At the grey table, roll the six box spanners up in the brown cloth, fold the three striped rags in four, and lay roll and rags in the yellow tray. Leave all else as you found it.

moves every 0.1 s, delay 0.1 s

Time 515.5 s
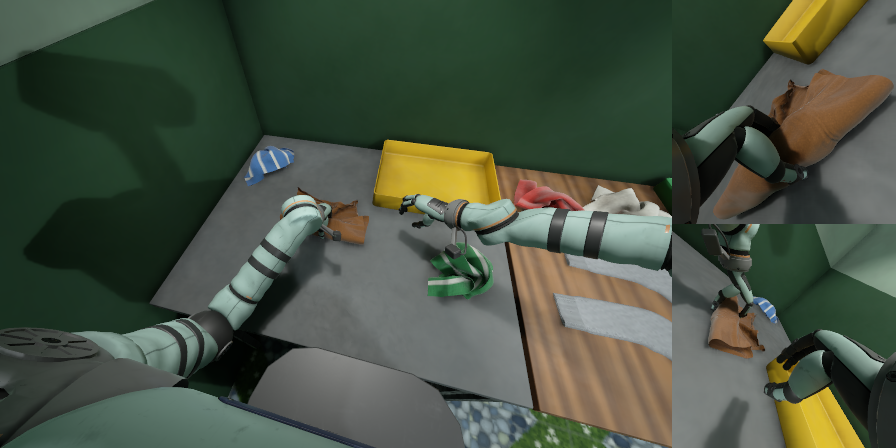C554 R541620342476593528440463571031t513518604i518562605m504561605e610550268 L486640351500600502474502403034t512492605i517446606m503445606e433615272 E514549

L499490499
L499491499t502474495
L500492499
L500493499i499516494m500509496
hold
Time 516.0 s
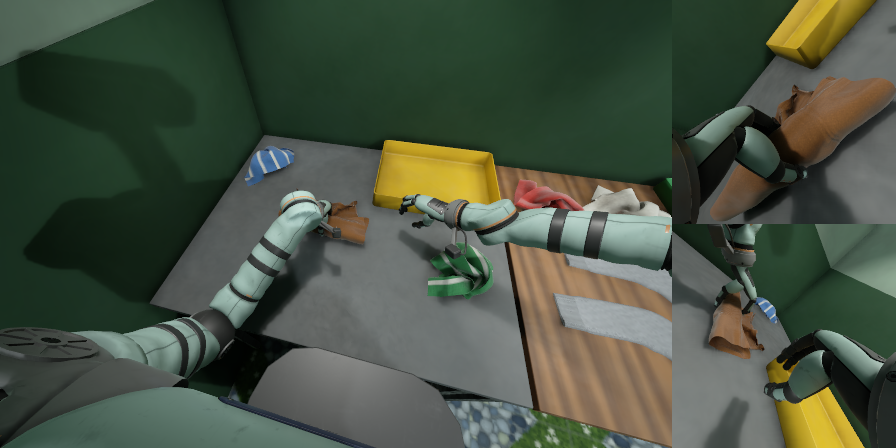C554 R541620342476593528440463571031t513518604i518562605m504561605e610550268 L486637351500600502474502403034t512492605i518446606m504445606e434615273 E514549

L500496499
Lt502474495m500509497
hold
hold
L499496499501500499500
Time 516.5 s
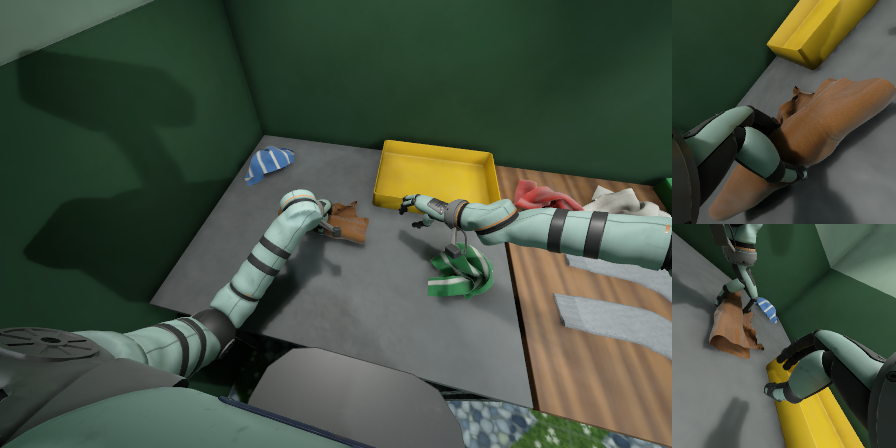C554 R541620342476593528440463571031t513518604i518562605m504561605e610551268 L486636351500600502474502403033t512492605i518446606m503446606e435615273 E514549

L499494498503500499500i499517494
L499492497504500499500e494500499
L499489496505500499500
L499488496506500498500t502473495
L499487496507500498500
